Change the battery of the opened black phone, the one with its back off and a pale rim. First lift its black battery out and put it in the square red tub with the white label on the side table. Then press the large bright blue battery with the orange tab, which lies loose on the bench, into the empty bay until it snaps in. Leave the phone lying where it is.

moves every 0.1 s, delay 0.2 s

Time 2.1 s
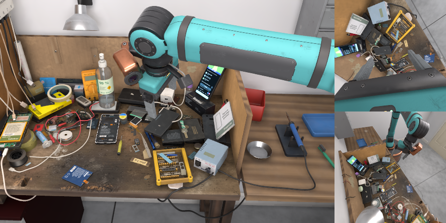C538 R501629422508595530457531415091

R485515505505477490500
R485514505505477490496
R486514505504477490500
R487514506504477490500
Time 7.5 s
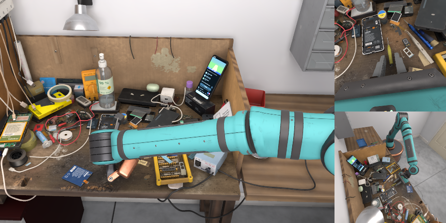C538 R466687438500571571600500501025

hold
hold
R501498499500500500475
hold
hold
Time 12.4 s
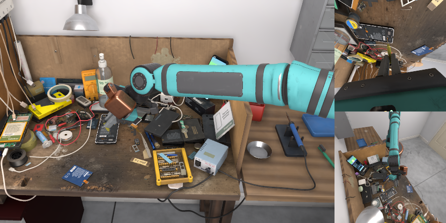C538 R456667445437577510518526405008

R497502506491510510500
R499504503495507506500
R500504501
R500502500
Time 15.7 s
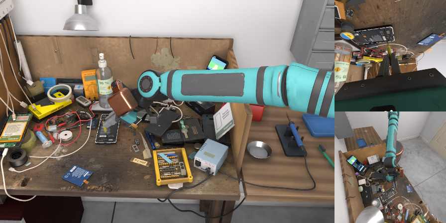C538 R455669447429570509502515401008

hold
hold
hold
hold
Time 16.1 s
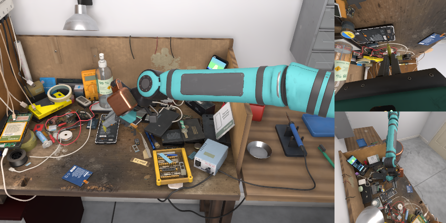C538 R454669448429570509502516401008

hold
R501499499
R501500499
R501501499
R501501499
R501501499
R501501499
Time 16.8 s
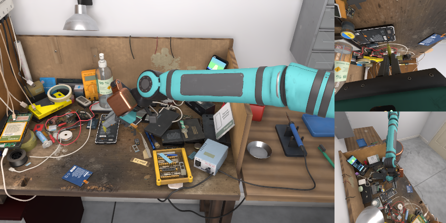C538 R455670448429570509502516401008

R501501499
R501502499
R501498499
hold
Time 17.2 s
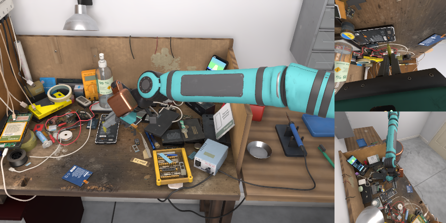C538 R455670448428569510502516401008

hold
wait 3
R500497500
R500495500
hold
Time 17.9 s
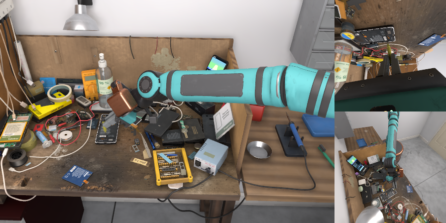C538 R455670448429570510502516401008

R501495499
R501497498
R501497497500501499500
R501498497
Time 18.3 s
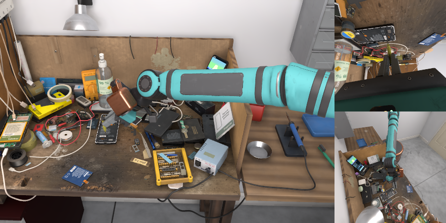C538 R454669448429570509502516401008

hold
hold
hold
hold
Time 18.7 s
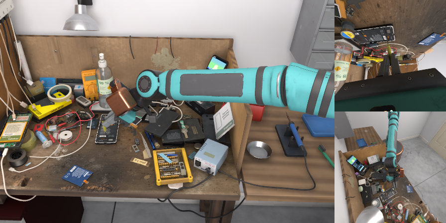C538 R455669448430570510501516401008

R501499499
R501500499
R501501499
R501501499
R501501499
R501501499
R501501499
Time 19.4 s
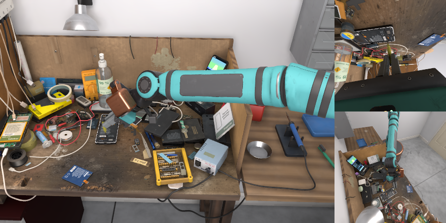C538 R455670448430570510501516401008

R501501499
R501501499
R501502499
R501498499500500500500
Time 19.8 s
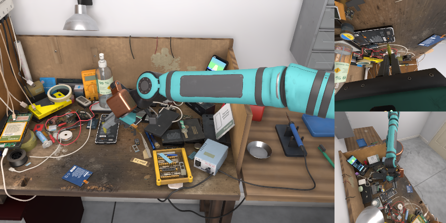C538 R455670448429570510501516401008

hold
hold
hold
hold
hold
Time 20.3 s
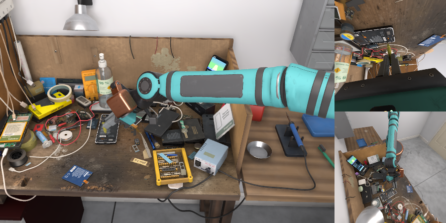C538 R455670448429570510501516401008

R500500499
R500501499
R500502499501500500500
R500503498502500500500
R500504497505500500500
R500504495507500500500
R501506493510500499500
R500507492512500499500
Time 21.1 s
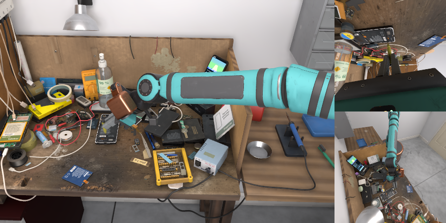C538 R455670447429569513501519402008

R500507491513500499500
R500508491513500499500
R501505491513500499500
R501506491513500499500
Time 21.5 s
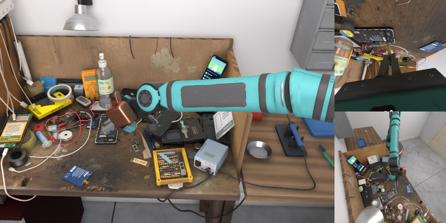C538 R454672445429566523501534406008

R501506491514500499500
R501506491514500500500
R501506492513500500500
R501507492512500499500
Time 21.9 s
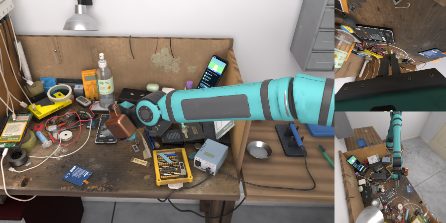C538 R455673442429562533501548412008

R501507493511500499500
R501507493510500499500
R500506494509500499500
R500507494508501499500
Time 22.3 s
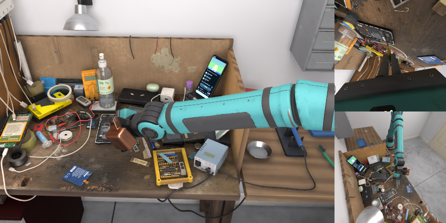C538 R455675440428556541501560420008

R500507494508501499500
R501507494508500500500
R501506495506500500500
hold
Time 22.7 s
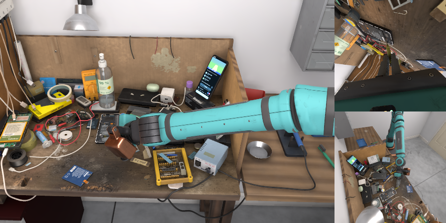C538 R455676439429552547501567426008

R501503497501500500500
hold
hold
hold
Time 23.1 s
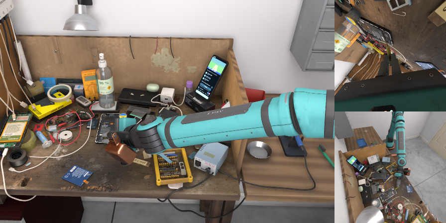C538 R455677438428550548501570429008

hold
R501501500496500499500
R501499501493501499500
R501497502491501499500
R502496503491501500500
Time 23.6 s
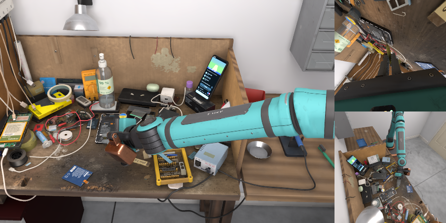C538 R455676438429551548501569428008

R502496503490500500500
R501495504489500500500
R501495504489500499500
R500495504488500499500
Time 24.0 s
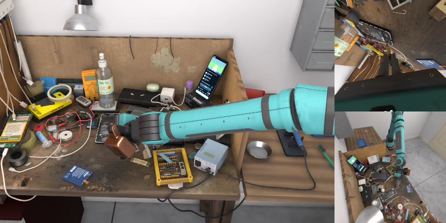C538 R455675439429556543501562422008

R500494505486500499500
R500493507483500500500
R500491509481500500500
R500490510480500500500
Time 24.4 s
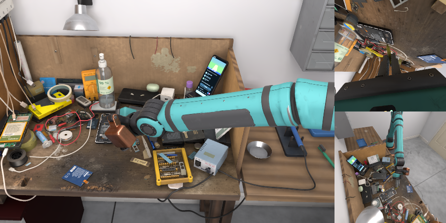C538 R455674441430562536501551414008

R499488509481499500500
R500486507485499501500
R500486504490499500500
R501489502496498499500
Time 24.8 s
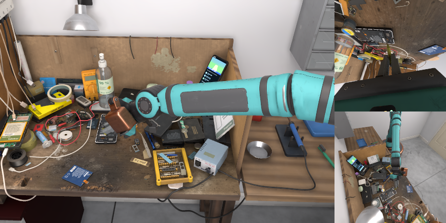C538 R455671445430568522501532405008

R501492501501496496500
R502493500506492493500
R502493499509489490500
R503492499512486488500
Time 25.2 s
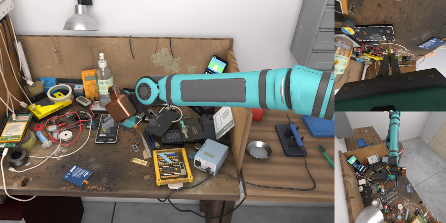C538 R455669446431570517505527404008

R504495498513485486500
R505497497513485486500
R505500495513485485500
R506502495513485485500
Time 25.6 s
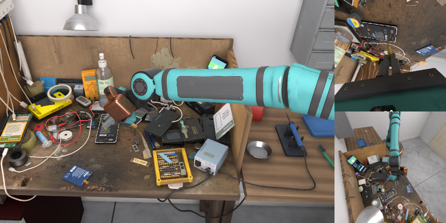C538 R455667446437576516520536409008

R506504494514485484500
R506505494514485484500
R506505494514485484500
R507505494514485484500
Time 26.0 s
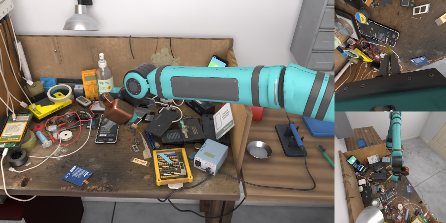C538 R457668444449584519544544422008

R507504494514485484500
R507503494514486484500
R507503494514486484500
R507504495514487484500
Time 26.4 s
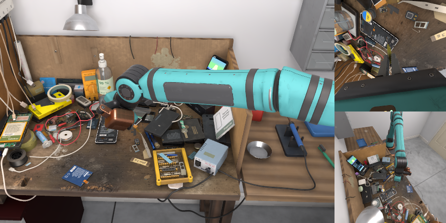C538 R459671442460588524564546438008

R507504495514487484500
R506504495514487483500
R507504495515487483500
R507504496515488483500
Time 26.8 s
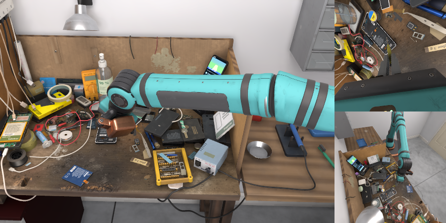C538 R461672441472590533580541456008

R507503495515488483500
R507502495515488483500
R507502496515489483500
R506502495516489483500
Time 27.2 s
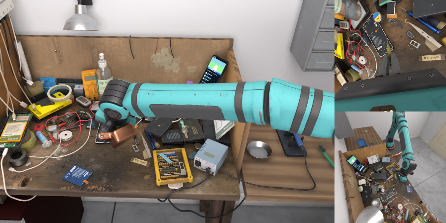C538 R463674440483588545591531474008

R506502495516490483500
R506502496516490483500
R506504496515491483500
R505510496513492485500
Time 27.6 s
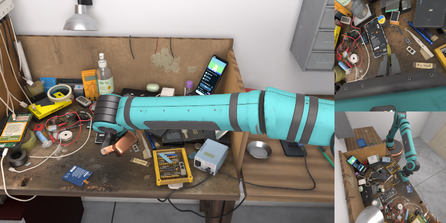C538 R465675439492581558598516490008

R504517497511494489500
R503524497507497493500
R502526498
R502524498
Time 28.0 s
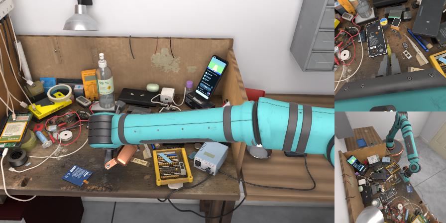C538 R466678438499574568600502499008

R501518499
R501511499
R501506499500499500500
hold
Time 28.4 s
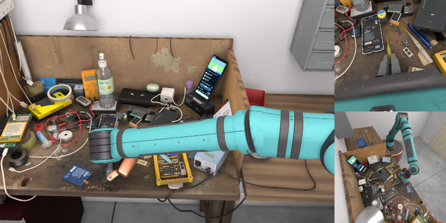C538 R466687438500571570600499500008

R501501499500500500514
R501501499500500500500
hold
hold
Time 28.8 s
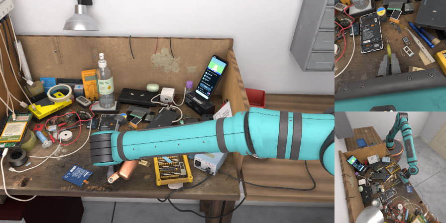C538 R466688437500571570600500501021

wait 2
R500495500
R500490500
R500480500499501501500
R500473501497502503503
R499474502494505506500
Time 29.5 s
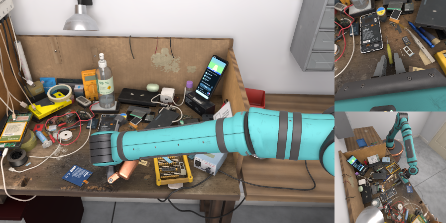C538 R466687438500571570600499501022

R498479504491508509505
R496486506488511512500
R495490507487513515505
R495492507486514516500
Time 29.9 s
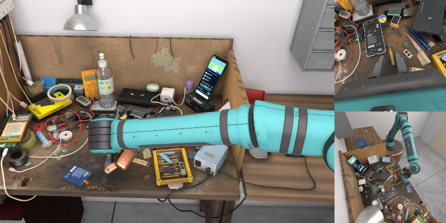C538 R465680439499576565600506495029

R495493508486515516504
R495493507486515515500
R494493507486515515505
R494493508486516515500
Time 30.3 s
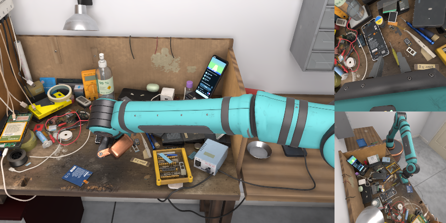C538 R464678441495585553595520477038

R494493507485516516504
R494493507485516515500
R494493508486516515505
R493494508486516515500
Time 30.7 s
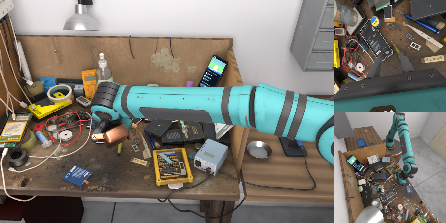C538 R461676444489591540585530457047

R493496508486516515505
R494498508486516515500
R494500507486516514507
R494502508486516514500
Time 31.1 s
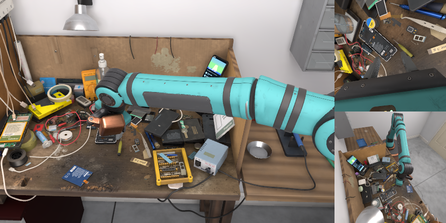C538 R459675447480594528570534438057

R493503508486517514508
R493503508486517514500
R493503508486517514507
R494503509486517514500
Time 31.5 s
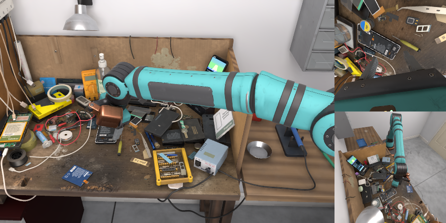C538 R457676449470594518552532421072

R493503509486517514507
R493502509486517513500
R494502509485517513508
R494503509485517513500
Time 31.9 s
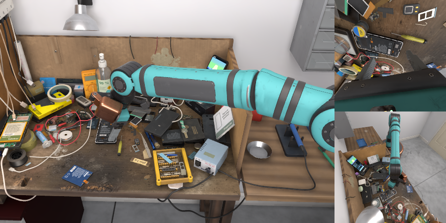C538 R454678452459591511531525408086

R494503508486516513507
R495505507488514511500
R496506506490511509504
R497507504494507506500
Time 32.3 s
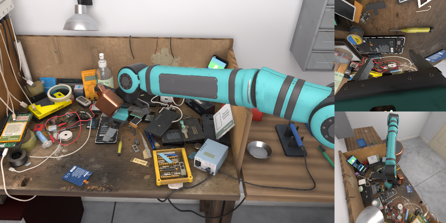C538 R452679455448585505511512401101

R499506502
R500503500499502502500
hold
hold
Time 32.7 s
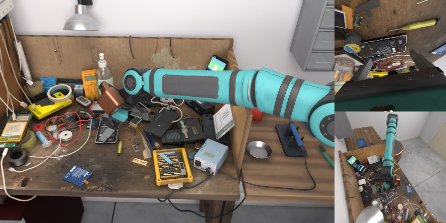C538 R451682457443582503502506400105

R500498499500500500500
hold
hold
R501498499
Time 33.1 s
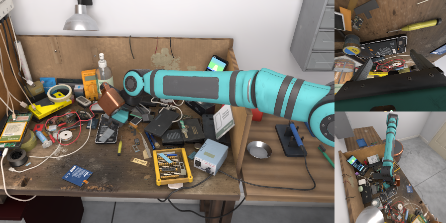C538 R451682457443582503502505400105

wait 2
R501500499
R501503499
R501507499
R501509499
R501509499
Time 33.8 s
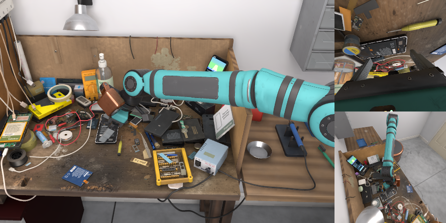C538 R451683457443582503502505400105

R501507499
hold
hold
hold
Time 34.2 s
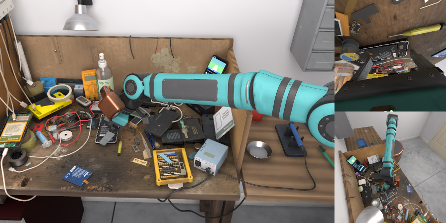C538 R451686457443582503502505400105

hold
R501499499
hold
R501500499
R500501499
hold
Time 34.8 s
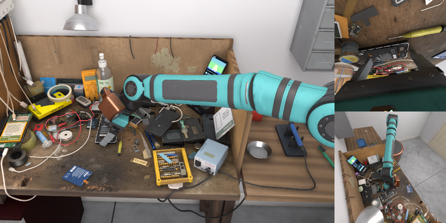C538 R451687457443582503502505400105

R500501499
R501501499
R501502500
R501498499
hold
